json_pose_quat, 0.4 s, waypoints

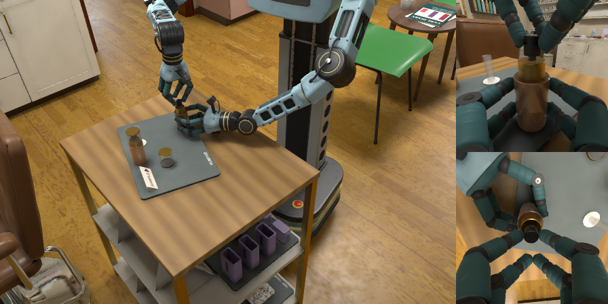R 480 -169 904, 1 -8 -100, 94 -34 4, 17, tips 18 -17 130, 19 16 130, -19 8 131, -19 -7 131. L 483 -147 830, 34 -94 -9, -94 -34 0, 35, tips 19 25 131, 19 -26 131, -19 -26 131, -19 25 131. Base. Camera 1267 643 1647, -59 -46 -66, -58 81 -5
{"right": {"position": [0.480, -0.169, 0.904], "rotation": [0.036, 0.817, 0.575, -0.016], "gripper": 0.017, "thumb": [0.018, -0.017, 0.130], "index": [0.019, 0.016, 0.130], "middle": [-0.019, 0.008, 0.131], "ring": [-0.019, -0.007, 0.131]}, "left": {"position": [0.483, -0.147, 0.830], "rotation": [0.388, 0.605, -0.424, 0.551], "gripper": 0.035, "thumb": [0.019, 0.025, 0.131], "index": [0.019, -0.026, 0.131], "middle": [-0.019, -0.026, 0.131], "ring": [-0.019, 0.025, 0.131]}, "base": [0.000, 0.000, 0.000]}

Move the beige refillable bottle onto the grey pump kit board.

{"right": {"position": [0.493, -0.160, 0.928], "rotation": [0.034, 0.842, 0.538, 0.011], "gripper": 0.063, "thumb": [0.018, -0.039, 0.131], "index": [0.019, 0.040, 0.131], "middle": [-0.019, 0.039, 0.131], "ring": [-0.019, -0.039, 0.131]}, "left": {"position": [0.484, -0.147, 0.830], "gripper": 0.020, "thumb": [0.019, 0.005, 0.124], "index": [0.020, 0.008, 0.115], "middle": [-0.018, 0.007, 0.117], "ring": [-0.018, -0.006, 0.118]}}
